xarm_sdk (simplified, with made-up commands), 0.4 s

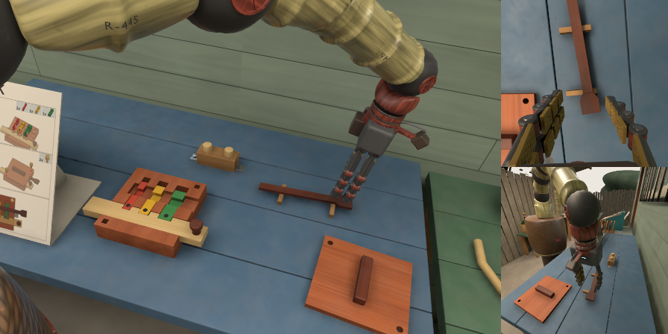R 783 -196 885, -6 16 -99, 94 35 0, 62. Camera 160 -389 1450, 61 44 -66, 63 -77 7
arm.set_servo_cartesian([782.6, -195.6, 885.3, -179.8, -9.7, 110.4])
arm.set_gripper_position(400)

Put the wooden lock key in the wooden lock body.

arm.set_servo_cartesian([801.3, -211.8, 868.5, -180.0, -9.8, 117.2])
